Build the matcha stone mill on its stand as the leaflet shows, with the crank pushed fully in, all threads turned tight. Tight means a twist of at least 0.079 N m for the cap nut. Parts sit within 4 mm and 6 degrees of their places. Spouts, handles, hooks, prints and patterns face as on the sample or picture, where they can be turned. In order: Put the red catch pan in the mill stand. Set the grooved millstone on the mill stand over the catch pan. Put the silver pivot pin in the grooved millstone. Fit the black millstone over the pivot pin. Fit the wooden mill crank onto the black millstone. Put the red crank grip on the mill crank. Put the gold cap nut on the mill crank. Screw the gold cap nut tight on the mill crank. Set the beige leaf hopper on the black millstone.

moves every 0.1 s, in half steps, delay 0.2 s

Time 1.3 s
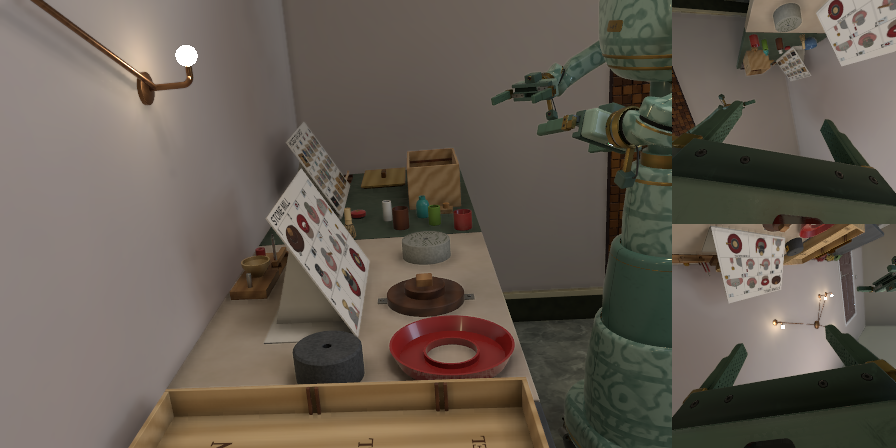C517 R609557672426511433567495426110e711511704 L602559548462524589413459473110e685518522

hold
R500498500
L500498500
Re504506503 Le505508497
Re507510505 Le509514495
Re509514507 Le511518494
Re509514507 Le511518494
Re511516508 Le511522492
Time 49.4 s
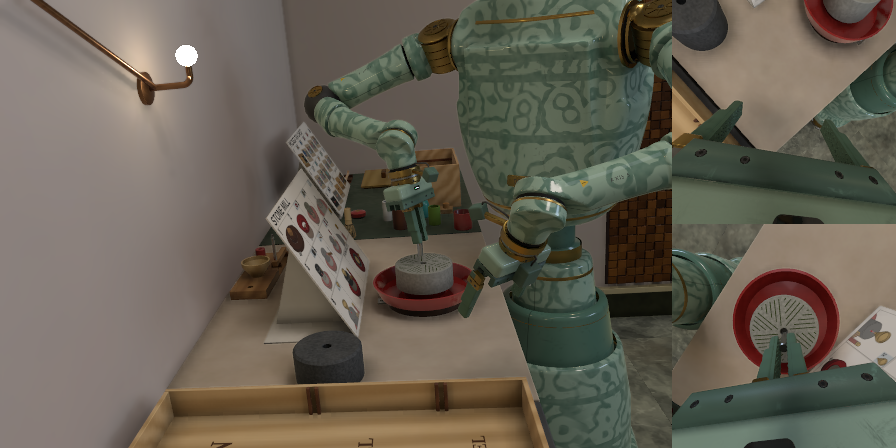C517 R535615578515598486432499426010e488544646 L554616500473587542585501552110e638550486

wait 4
R500502500
R502504499
R502508499
R502512499
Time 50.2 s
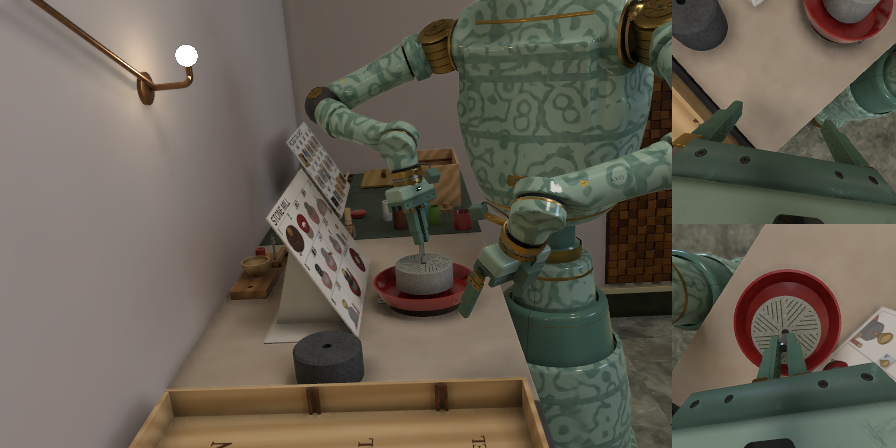C517 R536615578515598485432499426010e489545645 L554616500473587542585501552110e638550485

R500516500
R501520502
R501522502
R500524500
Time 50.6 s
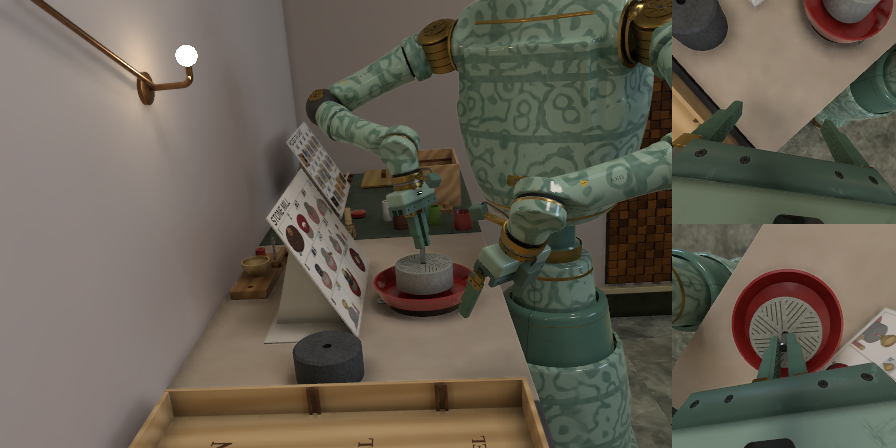C517 R536617578515598486432499426010e489546645 L554616500473587542585501552110e638550485

R500528500
R498530501
R500530500
R499530498
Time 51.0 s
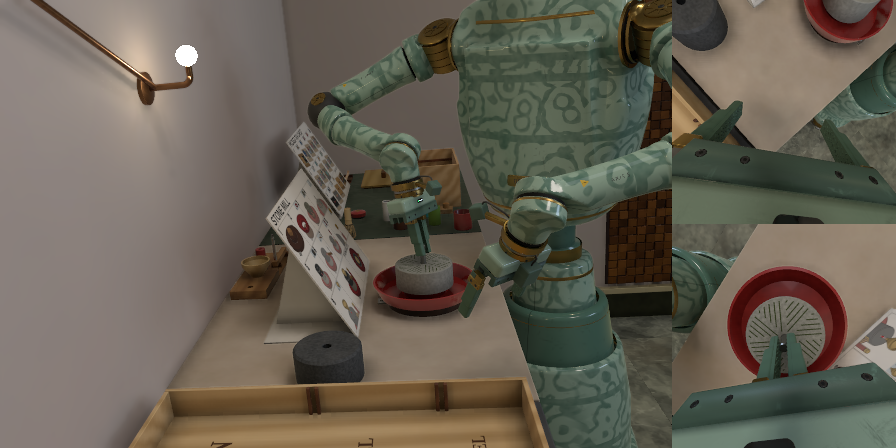C517 R536621578515598485432499426010e490548645 L554616500473587542585501552110e638550486

R499528498
R497530500500500500500
R497526500
hold
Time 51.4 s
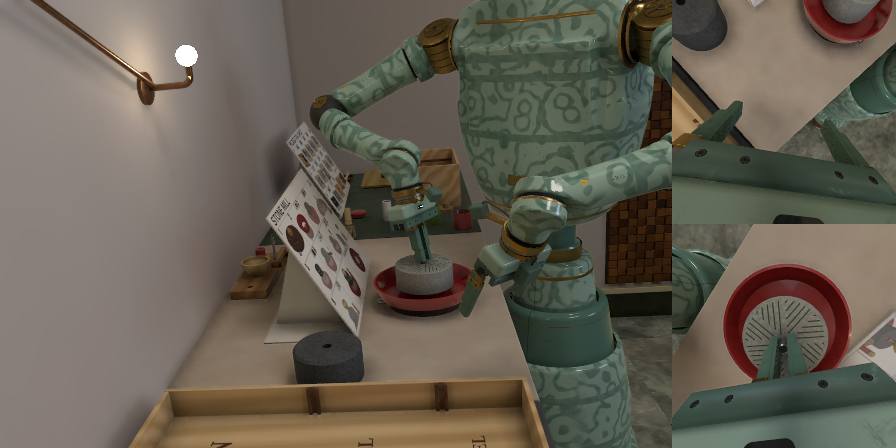C517 R536625578515598485432499426011e491550644 L554616500473587542585501552110e638550486

hold
R497520500
R497516500
R498510501
R497504503
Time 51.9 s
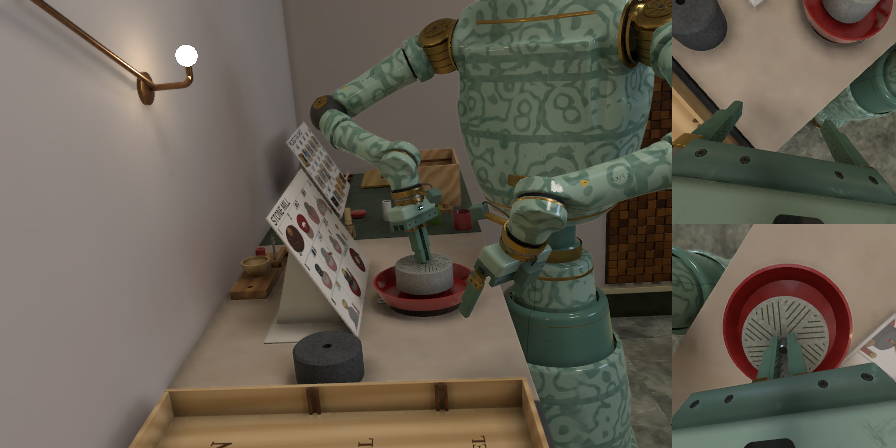C517 R536625578516598485432499426010e491550645 L554616500473587542585501552110e638550486

R498500504
R498496504
hold
hold
